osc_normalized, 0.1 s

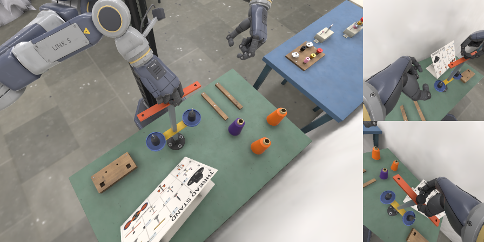R 411 -148 450, -1 0 -100, 97 23 -1, 24, tips 15 27 124, 24 67 125, 6 65 125, -9 41 58, -21 41 53. L 414 106 463, -16 -60 -79, -96 27 0, 23, tips 17 -20 107, 17 -73 108, 6 -44 74, -10 -40 66, -21 -39 60. Base. Camera 657 -282 900, -33 23 -92, 61 79 -1

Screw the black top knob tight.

[-0.001, -0.002, -0.003, -0.002, 0.005, -0.313, 0.81, -0.004, -0.018, 0.004, -0.001, 0.010, 0.003, -0.001, 0.009, 0.004, 0.000, 0.000, 0.000, 0.000, 0.000, 0.000, 0.000, 0.000, 0.000, 0.000, 0.000, 0.000, 0.52, 0.000, 0.000, 0.000, 0.000, 0.000, 0.000, 0.000, 0.000, 0.000, 0.000, 0.000, 0.000, 0.000, 0.000, 0.000, 0.000, 0.000, 0.000]
